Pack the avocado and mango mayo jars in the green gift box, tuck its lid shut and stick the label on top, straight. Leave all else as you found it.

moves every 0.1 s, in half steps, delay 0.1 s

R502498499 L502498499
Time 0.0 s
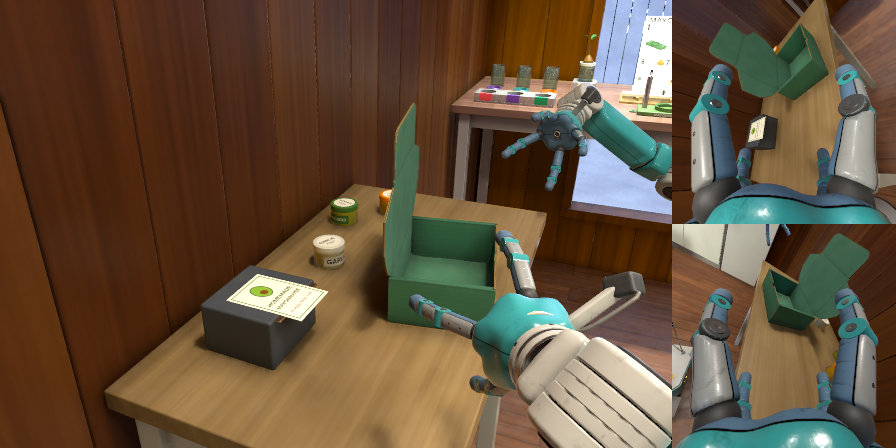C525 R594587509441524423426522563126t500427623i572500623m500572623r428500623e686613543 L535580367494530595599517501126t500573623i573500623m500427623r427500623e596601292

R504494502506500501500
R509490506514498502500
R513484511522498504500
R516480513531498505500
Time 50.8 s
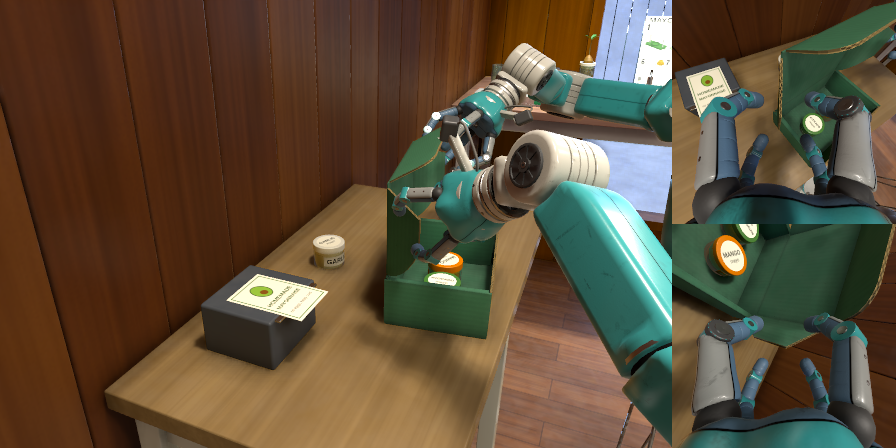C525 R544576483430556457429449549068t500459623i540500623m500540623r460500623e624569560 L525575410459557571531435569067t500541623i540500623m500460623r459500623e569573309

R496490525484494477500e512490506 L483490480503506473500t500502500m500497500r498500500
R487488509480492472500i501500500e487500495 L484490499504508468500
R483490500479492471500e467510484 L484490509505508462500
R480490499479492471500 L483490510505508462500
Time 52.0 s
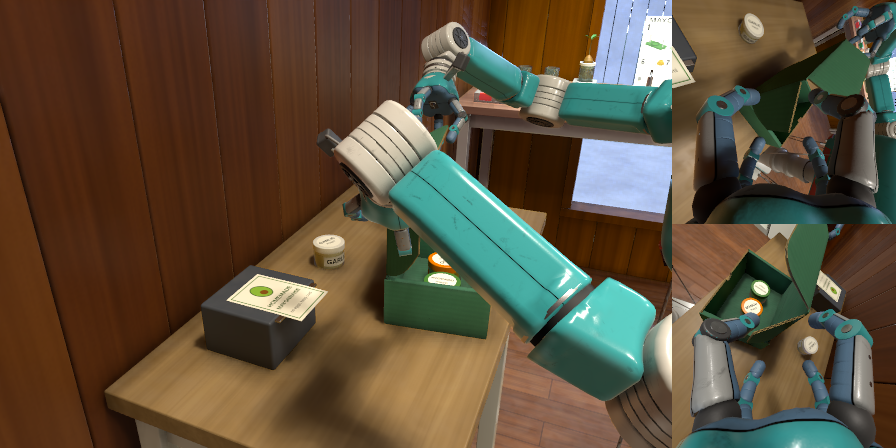C525 R535572485476559423412521543071t500457623i543500623m500542623r458500623e609572551 L516571413517559579486422561072t500543623i542500623m500457623r458500623e560569328

R497496500493498490500 L497496502500502490500
R502496499
hold
hold
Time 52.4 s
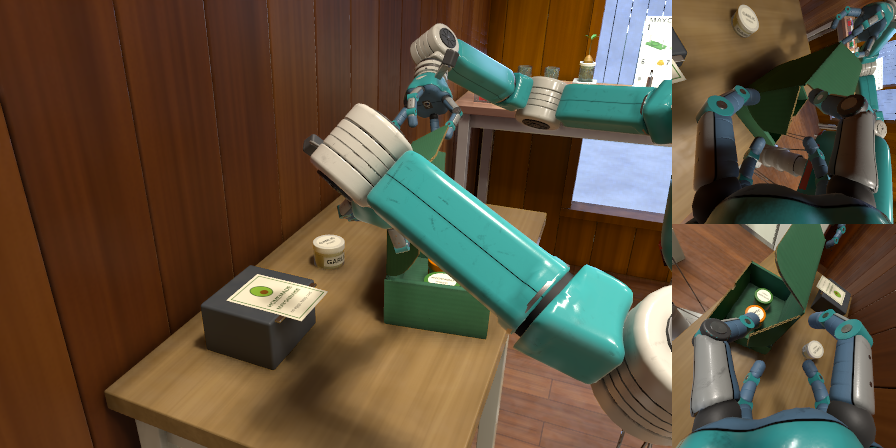C525 R534572485481557420413528540071t500457623i543500623m500542623r458500623e606573548 L516571413522557579482423561072t500543623i542500623m500457623r458500623e559568333

R499498481499502498500 L503496518499502496500
R495500462498504494500 L505494535500506493500
R493502456498506494500 L507494541498506494500
R494500457499506496500 L509496537498504497500
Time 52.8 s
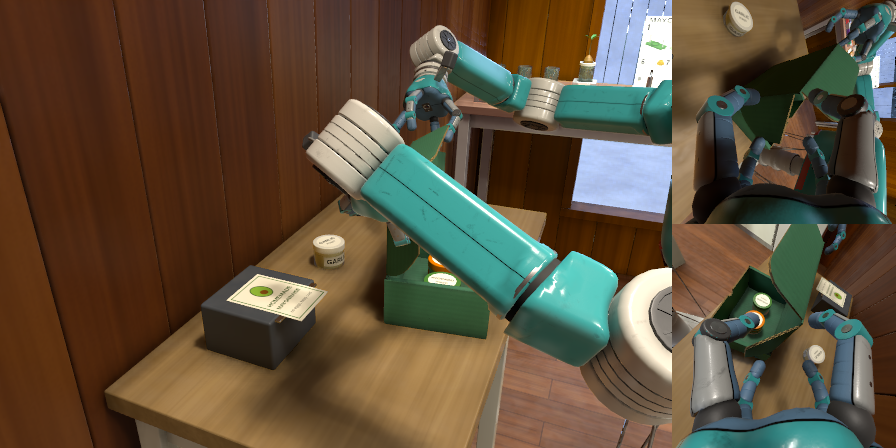C525 R533572480481557420415531542071t500457623i543500623m500542623r458500623e604573547 L516571418526556578481424561072t500543623i542500623m500457623r458500623e558567337

R498500460 L514498534
R499500464 L518502532
R503506466501500502500 L521506529502500503500
R506508467501500504500 L525508524503500505500
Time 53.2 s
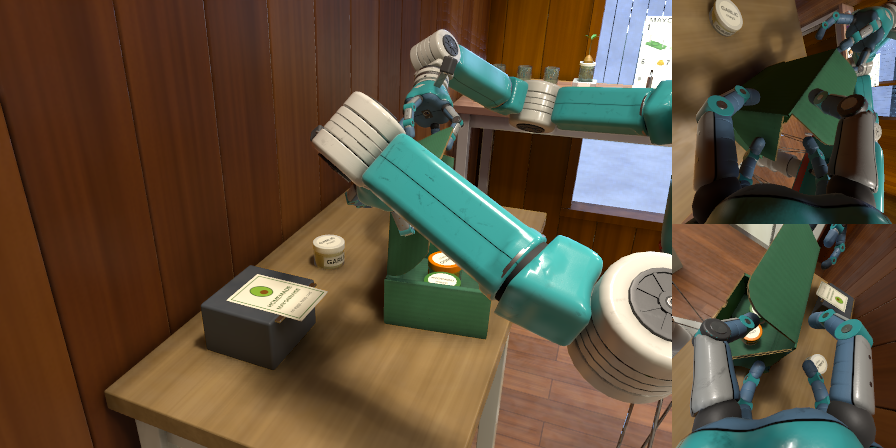C525 R532573471480557420416532544071t500457623i543500623m500542623r457500623e600574544 L519572426527557578481424562073t500543623i542500623m500457623r458500623e557567342

R511510470503500510500 L528510515505500511500m500501501
R517512476503498515500 L528510505504502517500
R524512483505498521500 L529510496508502521500
R531512488505496528500r501500501 L533512494510504525500
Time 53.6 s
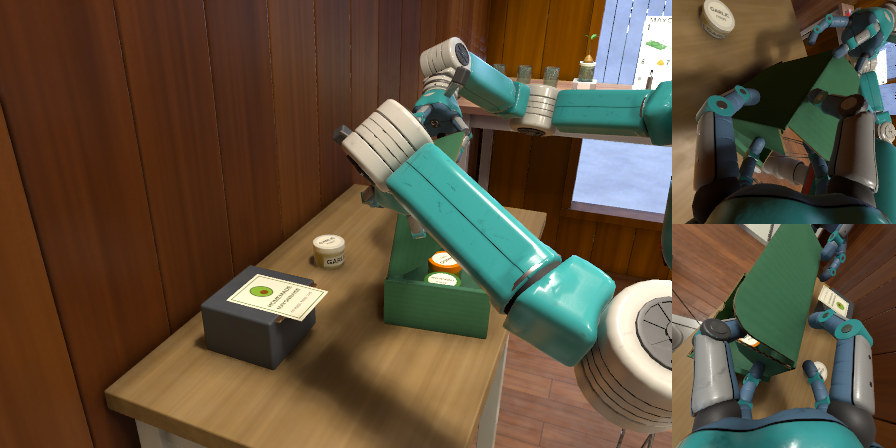C525 R535576466475557422412521543071t500457623i543500623m500542623r457500623e602576545 L525574428521557580491420559072t500543623i542500623m500457623r458500623e559572336

R534514489506496530500 L533512491510504527500m500501500
R534516489505494528500e531510522 L533514491510506527500
R532516490507494527500e529510521 L531516492510506527500
R532518490507492527500i499500500e530516518 L531516492509508526500
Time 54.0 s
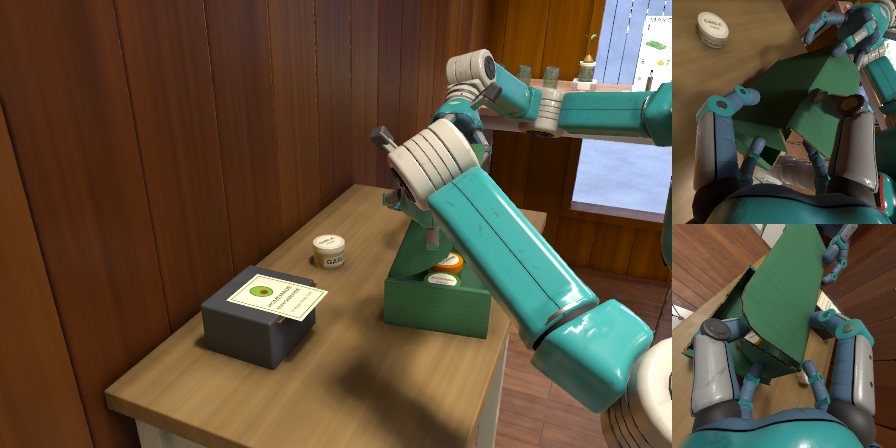C525 R541579464466555424409500541071t500457623i544500623m500542623r457500623e609578550 L531578426513555583510416554072t500543623i542500623m500458623r458500623e562579328

R530520491507492527500 L530516491509510526500
R529520492509490526500i498500500 L529518492507512527500
R527522490511484526500 L527520493504516527500
R524524493513478525500i497500500 L523520494503520525500
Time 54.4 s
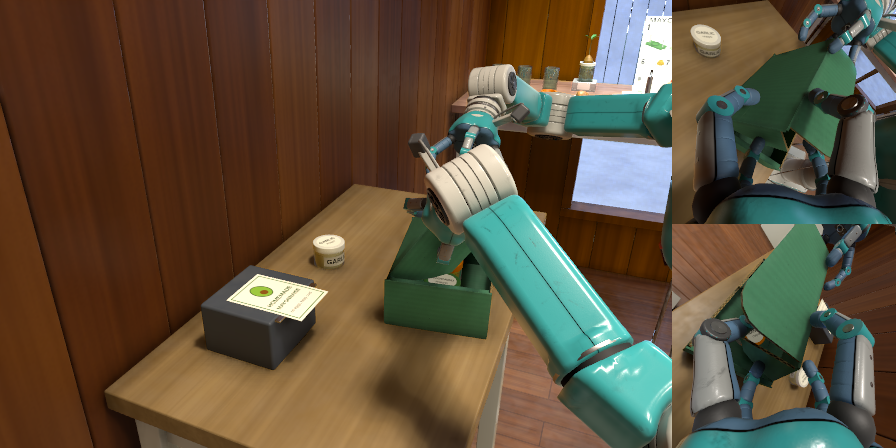C525 R546583463462553424408482534071t500457623i544500623m500542623r457500623e613580552 L536581424510553584528418549073t500543623i542500623m500457623r458500623e564583323

R521522495518478522500 L518520494497522527500
R518520494521478519500 L517518496492520527500
R517516496526480519500i496500500r502500500 L514514495488518528500m500502500
R515516497527482518500 L514512495486516529500m500503500
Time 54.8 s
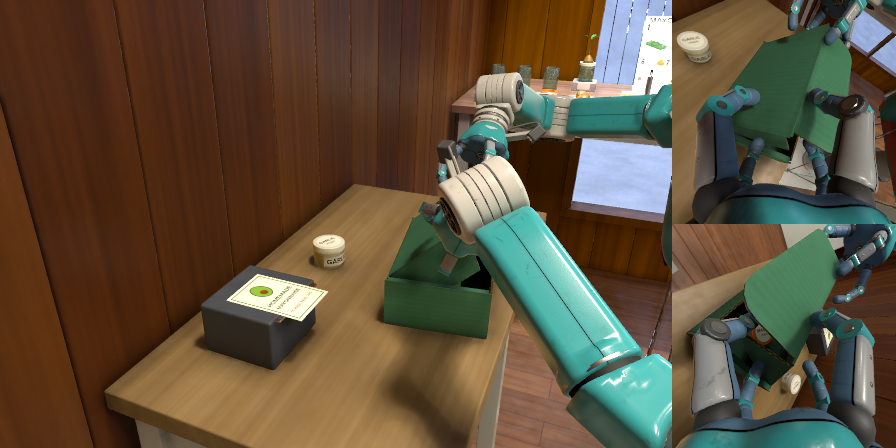C525 R551588462465559427408462513071t500457623i544500623m500542623r456500624e614581552 L540587423511560580554429546074t500543623i542500623m500456623r458500623e565584321

R513514498530486518500 L514510495486514529500
R513514498529488516500r504500500 L513514494485512528500m500501500
R510510497523492515500i495500500 L509512496487508524500
R507508500517494510500r505500499 L508506497492504516500
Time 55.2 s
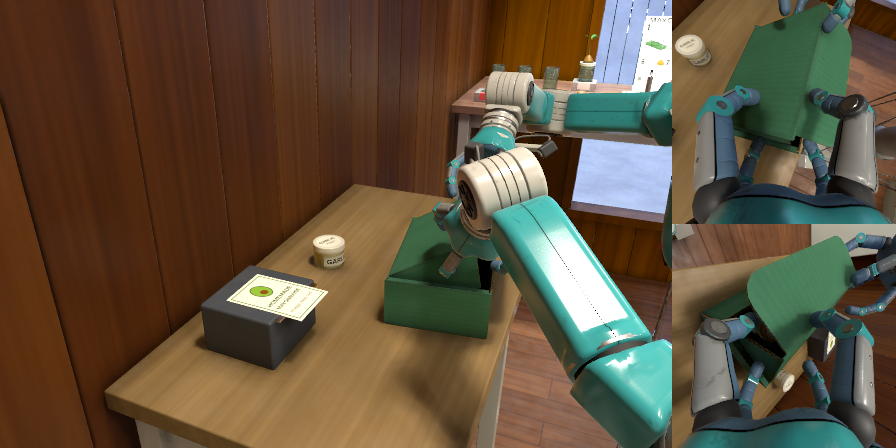C525 R553592462464568436413451497071t500457623i544500623m500542623r456500624e612578552 L542590422504569572570446547071t500543623i542500623m500458623r458500623e565581321

R501494502504500499500i495500500 L502494499497500502500
R498482504494506487500 L494480499501496487500
R493470507485508479500i495500500 L489470498501490474500
R491464511480510475500r501500500 L486464498501488467500
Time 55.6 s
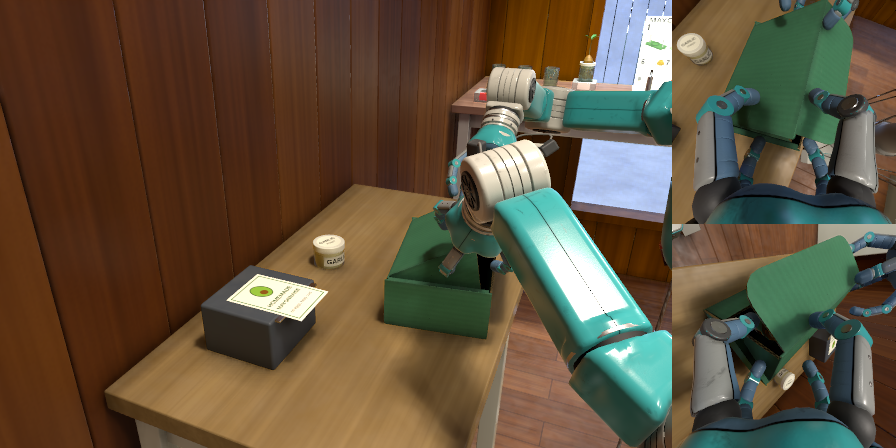C525 R553589462467569436410457500071t500457623i542500623m500542623r459500623e611577552 L541587421507569572565442549071t500543623i542500623m500458623r458500623e564579322

R490464517477510475500r498500500 L485464493506490467500
R492468520475510476500 L482468488508490467500
R495470523475510479500i499500500 L481470484510490466500
R495468528473510480500i501500500 L482470481511492467500
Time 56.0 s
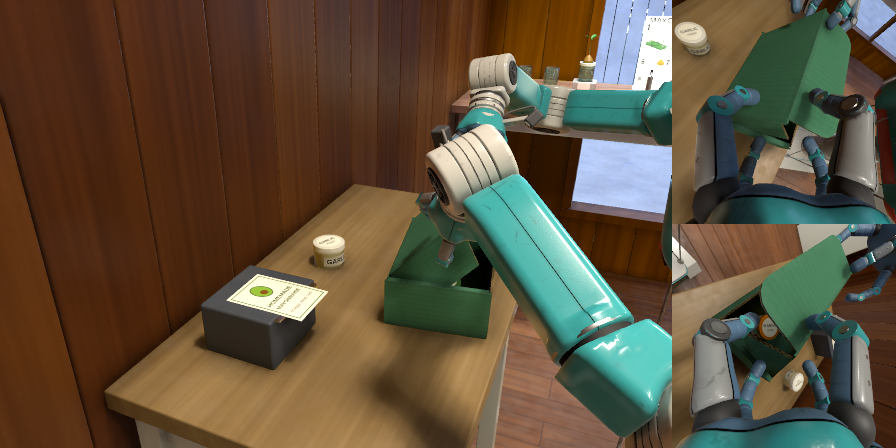C525 R551583466474562426404475514071t500457623i539500623m500542623r458500623e613577553 L537580419518562576544425550071t500543623i542500623m500458623r458500623e563578323

R500466534477508485500i503500500 L483466473510492476500
R507464537484508492500 L485464464507492483500
R512466538493506497500 L488466462504494492500
R511472534498504501500 L492470464503496500500
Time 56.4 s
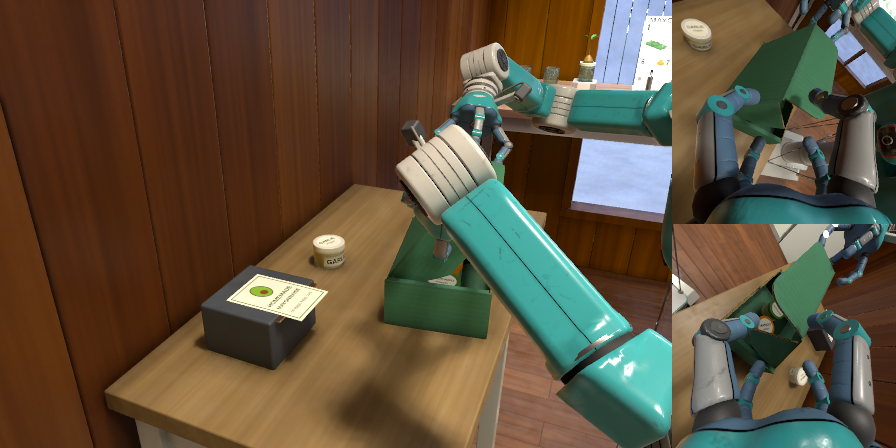C525 R552576474474554420404485522071t500457623i542500623m500542623r458500623e618577556 L534574412522555581531417547071t500543623i542500623m500458623r458500623e564577320

R507482520 L497482478501498502500
hold
hold
hold
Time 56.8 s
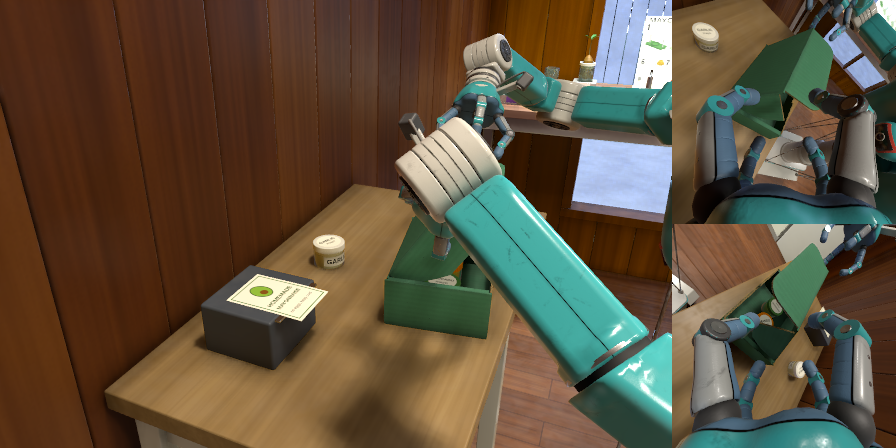C525 R552574477473554421404484522071t500457623i542500623m500542623r458500623e620576557 L533572410521554581531417547071t500543623i542500623m500458623r458500623e565577318

hold
R503496500
R490490497500504497500t500492500i509500500m500509500r491500501 L506488508498502504500
R470478492501512494500t500483500i517500500m500517500r483500501 L509470520495508511500
R447472484502520489500t500478500i522500500m500522500r478500500 L515456536493516517500
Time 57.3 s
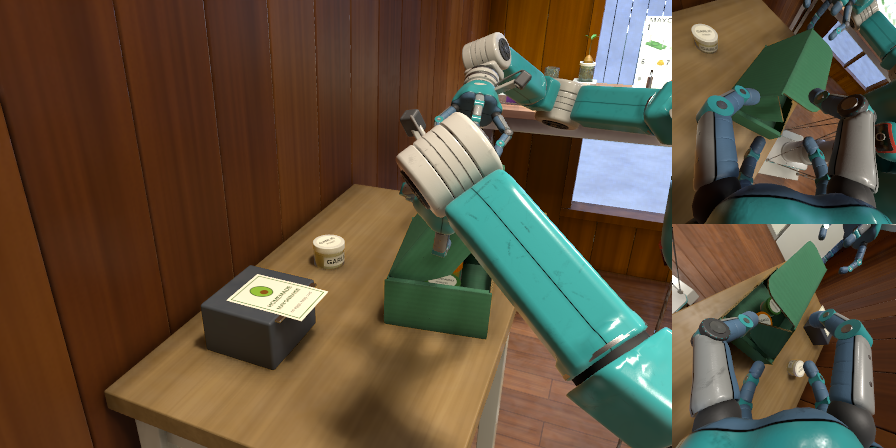C525 R549572476471555422404486526086t500450623i549500624m500549624r450500624e617574556 L534569412521556580535419548071t500543623i542500623m500458623r458500623e563574320

R429474476501526484500 L519452548489522523500
R419488469503530483500 L523456557487524524500
R416506464503532483500 L524462561487524526500
R419524459503532483500 L523474564487524526500
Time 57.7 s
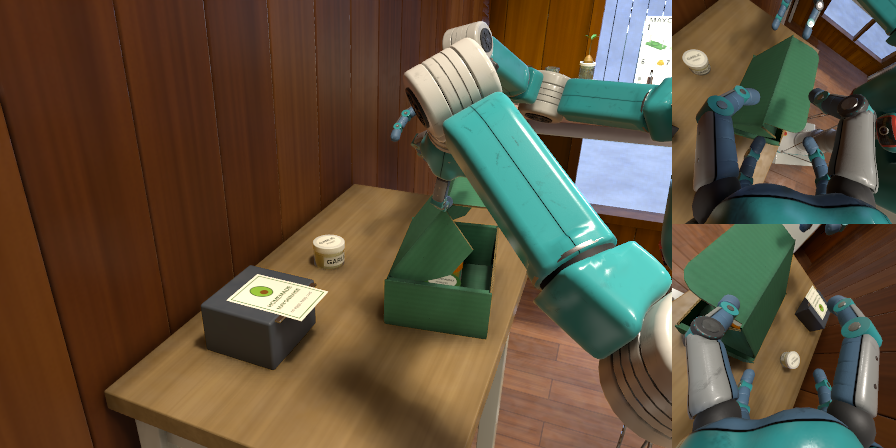C525 R532570470463561430411497545117t500434623i565500624m500565624r435500623e604569547 L538561423523567571556431546071t500543623i542500623m500458623r458500623e558563333

R424538458503532483500 L523482564487524526500
R426550457503532483500 L523488567487524526500
R430556456503532483500 L522492565487524526500
R434562456503532483500 L520496559490522524500
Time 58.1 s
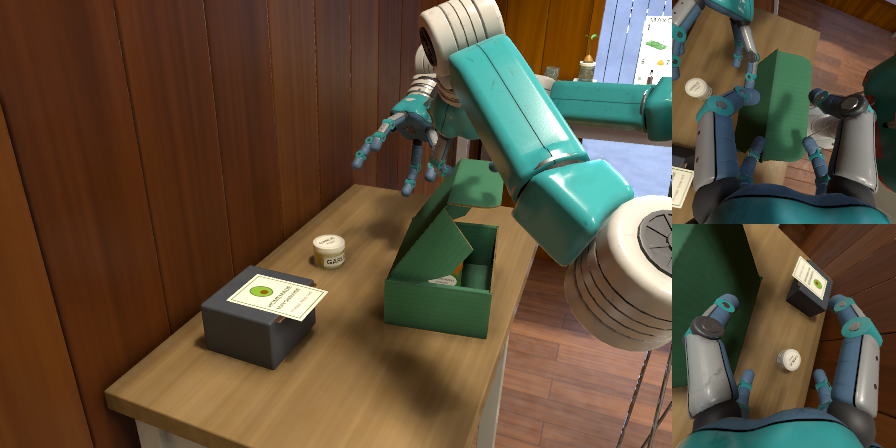C525 R515581461456567441424507565118t500434623i565500624m500565624r435500623e592569535 L543559437521578559576449540071t500543623i542500623m500458623r458500623e557554349

R437562456503532483500 L517496544493518517500
R446556462502528486500 L510496527494510512500
R459542470502522489500 L505496511497504507500
R476524483503514493500
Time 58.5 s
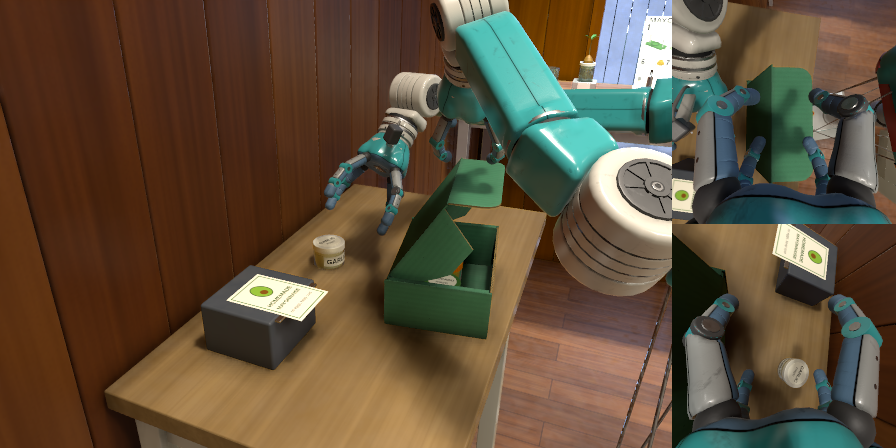C525 R503594454453573451440514579118t500434623i565500624m500565624r435500623e584570523 L545559444518582554584458535071t500543623i542500623m500458623r458500623e558550356

R491508491
hold
hold
L503498500
hold
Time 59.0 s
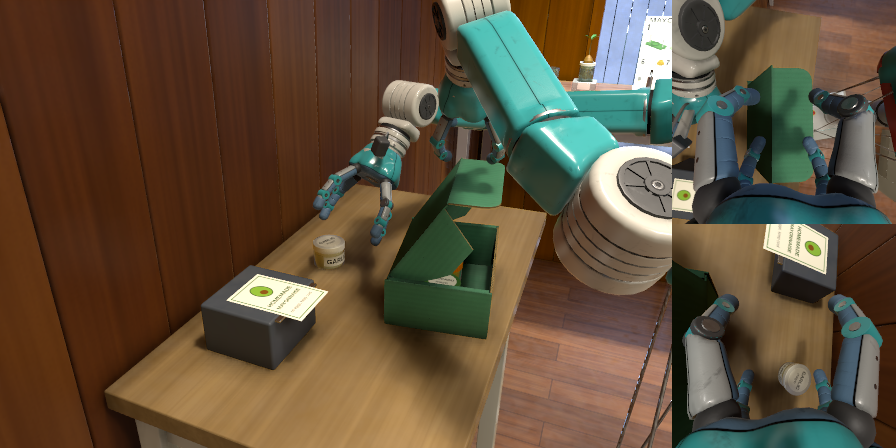C525 R502595452453574453442514580118t500434623i565500624m500565624r435500623e583570521 L545559444518582554584458535071t500543623i542500623m500458623r458500623e557551356

hold
L503498500
L503498500
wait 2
L503512500
R502498499 L504530499
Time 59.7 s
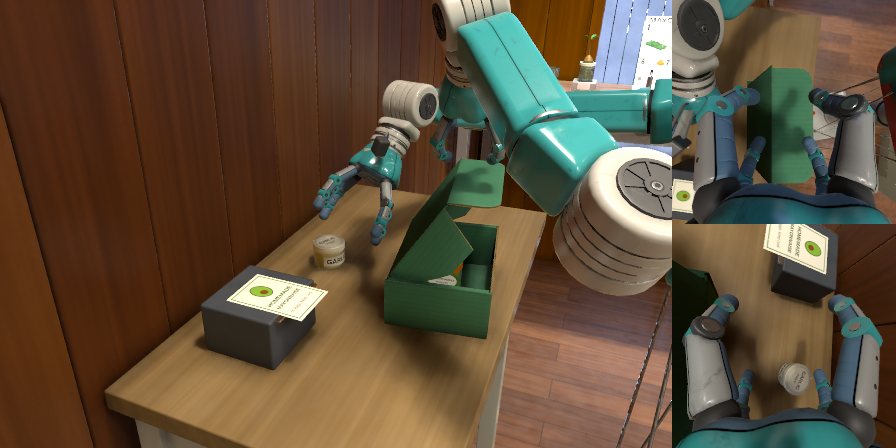C525 R502595453453574453442514580118t500434623i565500624m500565624r435500623e583570521 L545560444518582554584458535071t500543623i542500623m500458623r458500623e557551356

R502502489e498496497 L506538498501500502500
R503504476 L510538497502500506500
R505504469 L520532493506500515500
R505506469 L529528489507500524500
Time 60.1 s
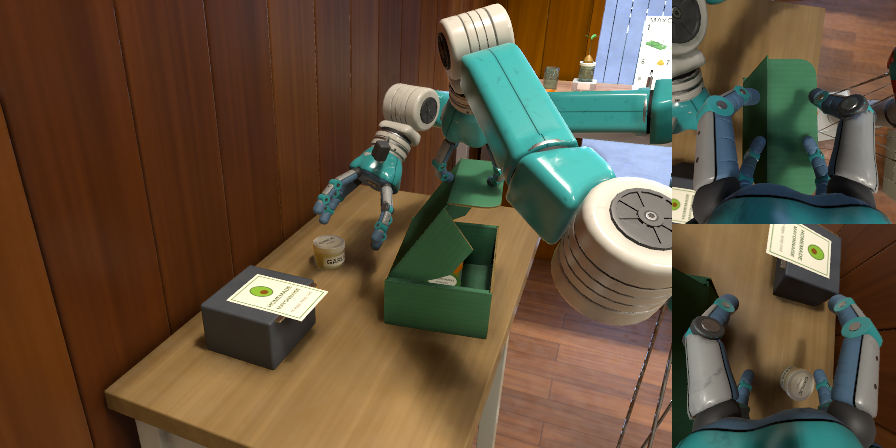C525 R502596449453574453442514580118t500434623i565500624m500565624r435500623e582570519 L547568443514582556586462535071t500543623i542500623m500458623r458500623e557557351

R506508471 L532530490508500529500
R508506473 L532530490509500530500
R511506480 L530532491510500532500
R514504488 L529532492510500535500m500499500r499500501
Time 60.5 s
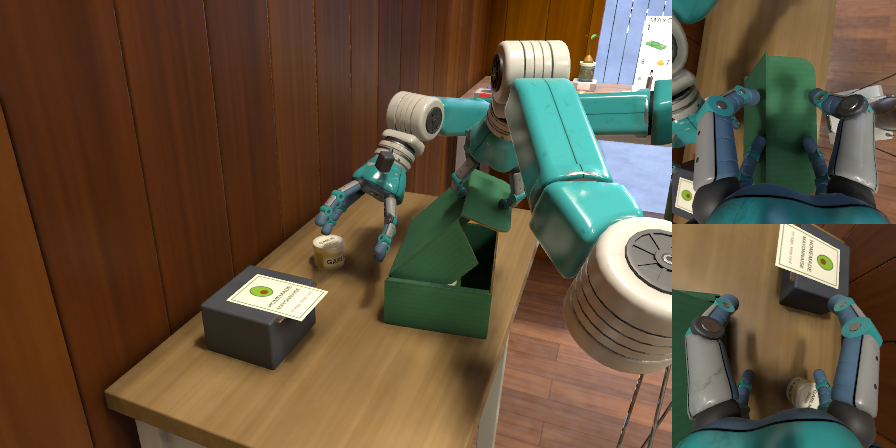C525 R503598443453574453442514580118t500434623i565500624m500565624r435500623e581571516 L553575441495579561592480533071t500543623i542500623m500458623r458500623e557562342

R511502495 L521528495511500536500r498500501
L510522497511502534500
R502498499 L502520499509502530500
L494518502507500524500
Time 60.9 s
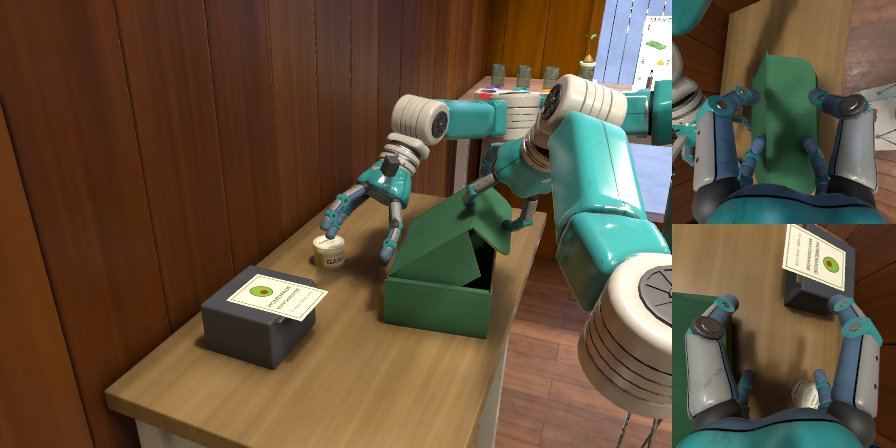C525 R505599442452574453442514580118t500434623i565500624m500565624r435500623e582572517 L555581441477571567595501531072t500543623i542500623m500458623r458500623e558566337

L488518504503500508500r498500500
L482516506500500493500
L479518508496500483500
L479520508493500480500
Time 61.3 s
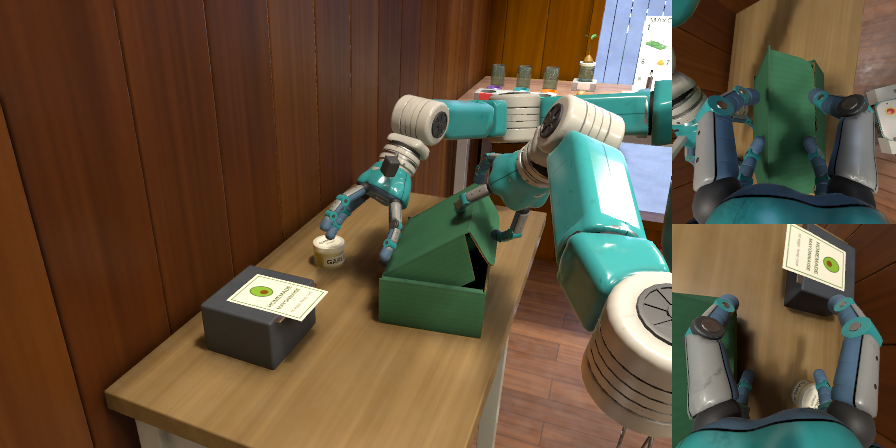C525 R505599442453574453442514580118t500434623i565500624m500565624r435500623e581572517 L551585442478571567595500532072t500543623i542500623m500458623r457500623e558569337

L486524505494500485500
L494528502497500492500
L502526499
Rr499500500 L506522498501500502500r503500499
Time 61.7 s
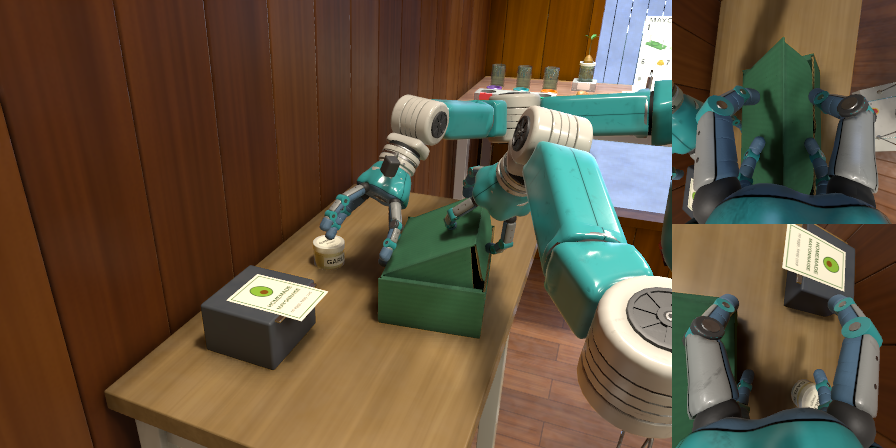C525 R505599442453574453442514580118t500434623i565500624m500565624r435500623e582572517 L550590442483574565595494532072t500543623i542500623m500457623r454500624e558571338

L506514498r504500499
Lr504500499
Lr503500500
hold
L503500500499500498500t500504500i505500500m500495500r498500500
L506498501496500491500t500513500i513500500m500484500r488500500
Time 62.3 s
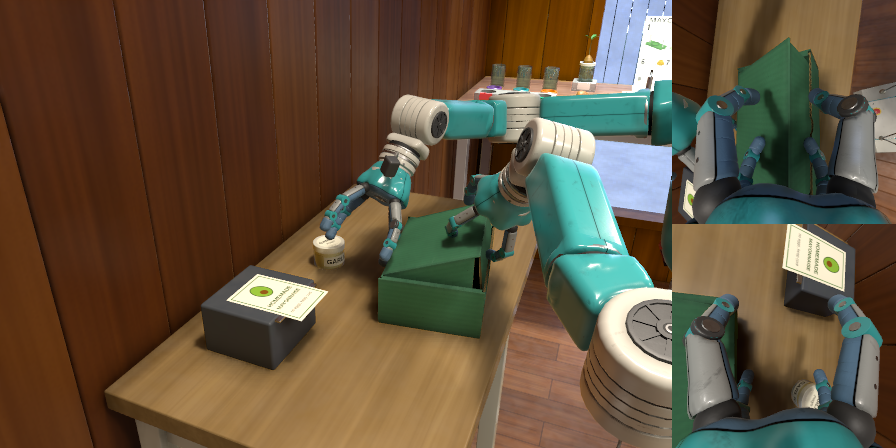C525 R505599442453574453442514580118t500434623i565500624m500565624r434500623e582572517 L550592442482573566595495532072t500543623i542500623m500457623r456500623e558573338

L508496504493500480500t500513500i514500500m500481499r486500500
L508492504493500476500m500482499r490500500
L507492503494500477500m500487499
L507494503496500481500m500492499
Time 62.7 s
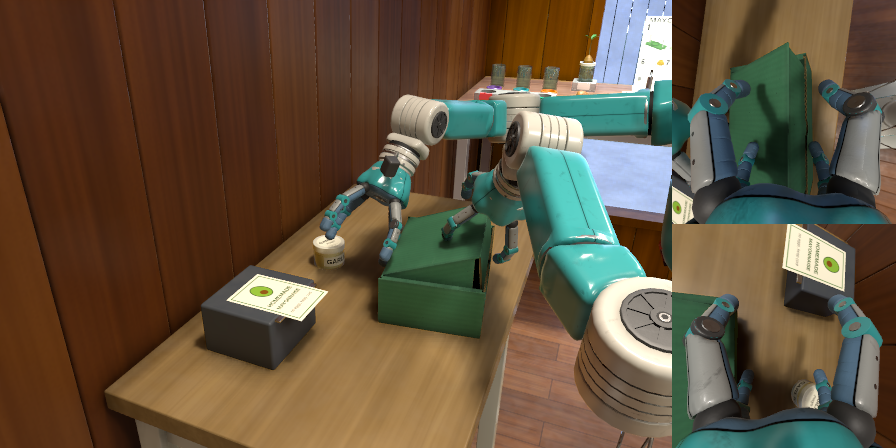C525 R505599442453574453442514580118t500434623i565500624m500565624r434500623e581572517 L551591443492578562593484532102t500556623i556500623m500440623r444500623e558571341

L507498503496500483500m500496499
L508500501495500486500m500499500
Rr499500499 L507504500496500488500m500502500
L507510500m500505501
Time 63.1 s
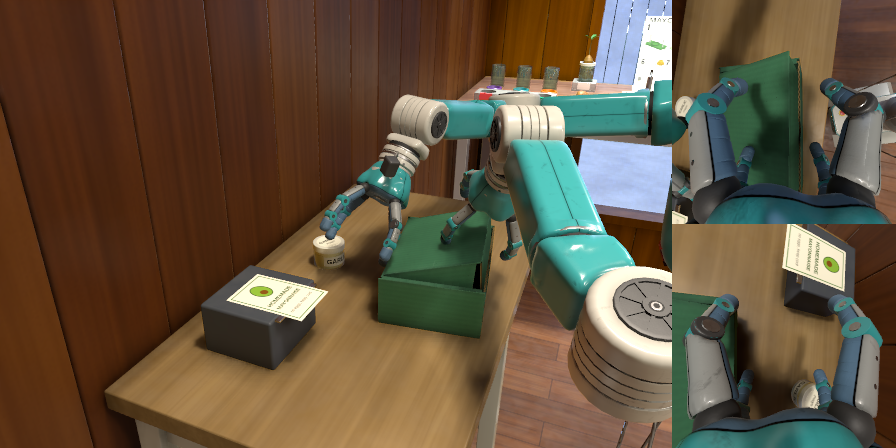C525 R505599442453574453442514580118t500434623i565500624m500565624r434500623e581572517 L552591443500580560591475533109t500556623i557500623m500434622r444500623e557571343

L507516500498500494500m500507501
Rr500500501 L507522500m500508501
Rr500500501 L506524501m500509501
L503522500m500508501
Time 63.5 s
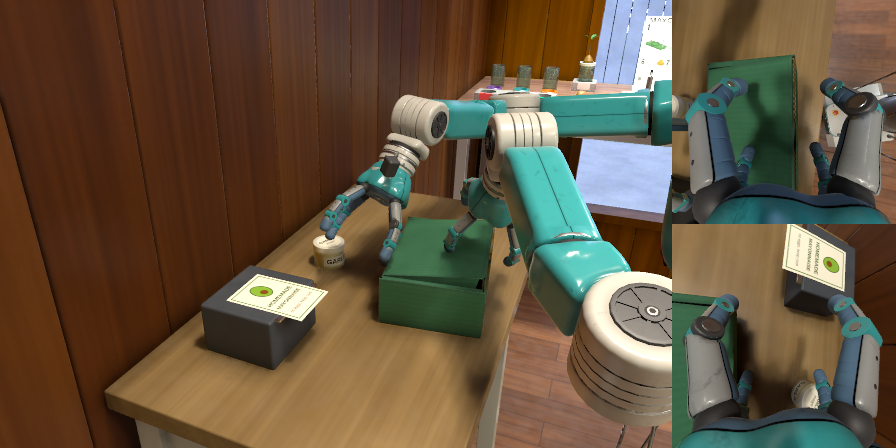C525 R505599442453574453442514580118t500434623i565500624m500565624r434500623e582572517 L553595443503581559590473533104t500556623i557500623m500438622r444500623e558573343

Rr501500500 L501520502m500507501
L501512502m500506501
Lm500505502
hold
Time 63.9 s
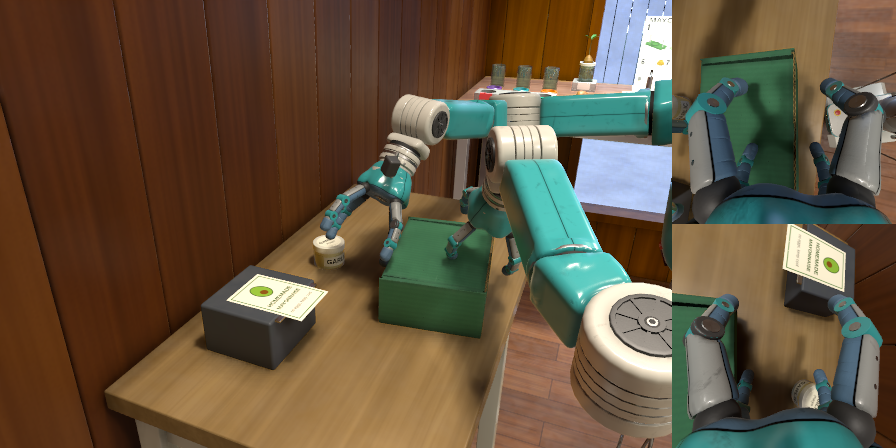C525 R505599442452574453442514580118t500434623i565500624m500565624r435500624e582572517 L553598443502581559591474533100t500557623i557500623m500443622r444500623e558574342

hold
R492474503t500505500i497500500m500497500r504500500 L504486502t500496500i496500500m500509501r504500500
R486450508500498500500t500512500i489500500m500489500r511500500 L502464499501498494500t500488500i488500500m500514501r512500500
R497442517503490505500t500512500r511500500 L486448488508490497500m500512500r512500500
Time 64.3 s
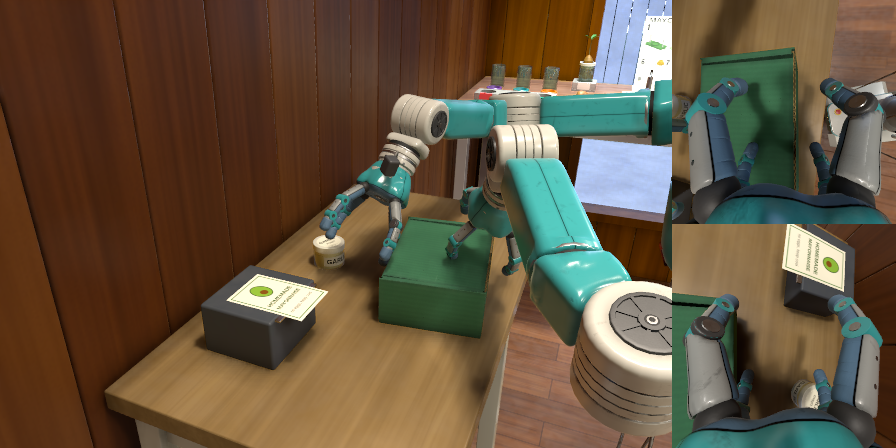C525 R503596443453574453442514580114t500437623i564500624m500564624r437500623e581569516 L553596443502581558590473533093t500555623i555500623m500448623r445500623e558572343

R516452523510480510500t500509500i490500500m500490500r511500500 L473450472510480497500t500492500i488500500m500512500r512500500
R528468529512472514500t500505500i489500500m500490500r511500500 L463462462513472498500t500496500i488500500m500512500r512500500
R534480530512468514500t500504500i489500500m500489500r511500500 L458474458516470498500t500496500i488500500m500512500r512500500
R535490532514468512500t500505500i489500500m500489500r511500500 L454484456516468498500t500495500i488500500m500505500r512500500
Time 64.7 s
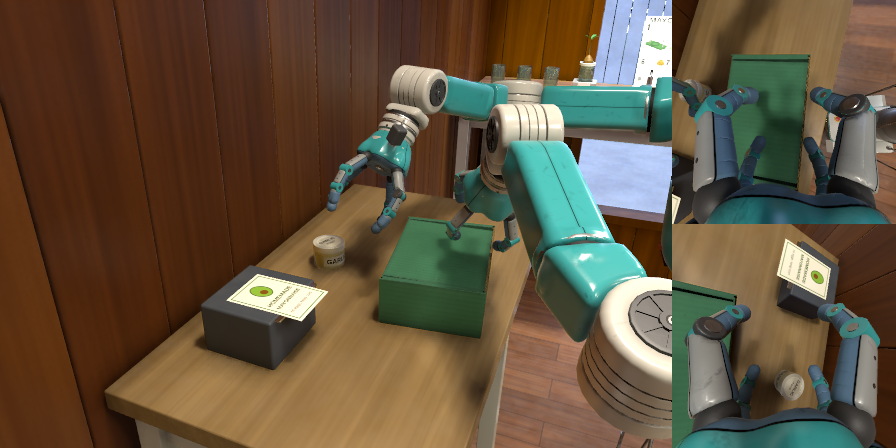C525 R507588448455574450429504570089t500448623i550500624m500551624r451500623e583567522 L546587437494576564584469545068t500544623i540500623m500463623r460500623e559571334

R535490532515468514500t500507500i489500500m500489500r512500500e521490539 L452488456515468497500t500489500i495500500m500506500r505500500
R536490531513468515500t500508500i488500500m500488500r512500500e523494540 L453494457513468498500t500488500i495500500r505500500
R536490531513468515500t500508500i488500500m500488500r512500500 L451498459514468500500t500492499i488500497m500514497r512500497
R536492531514468512500t500510500i488500500m500488500r511500500 L449504460516468498500t500497500i497500500m500502500r502500500
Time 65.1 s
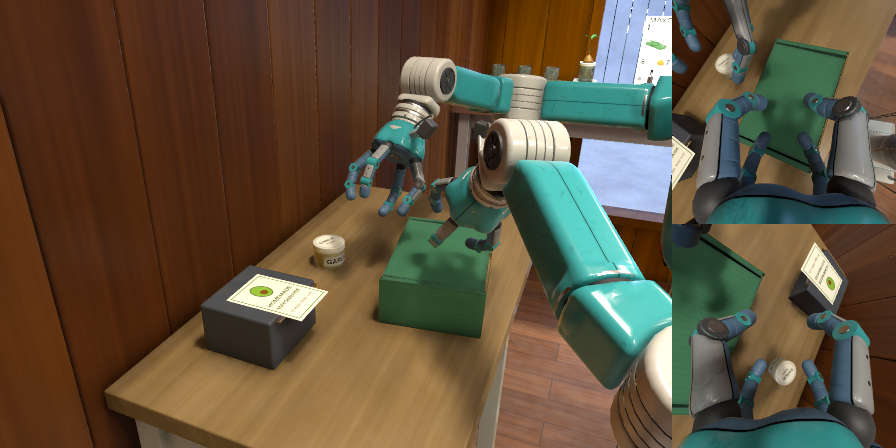C525 R514586454459575448415489551068t500456623i537500624m500538624r464500624e588566530 L535586428479569569571462560050t500533623i532500623m500469623r469500623e562574324

R537492528514468512500t500512500i494500500m500494500r506500500 L449508460516468498500t500492498i490500497m500509497r509500497e518530467
R537492528512468514500t500512500i495500500m500495500r504500500 L449510463514468500500t500499500i504500501m500495501r496500501
R538494529513468515500t500504499i492500498m500492498r507500498 L449514463514468500500
R538496529515468514500t500512495i478500491m500478491r521500491 L447518464514468500500
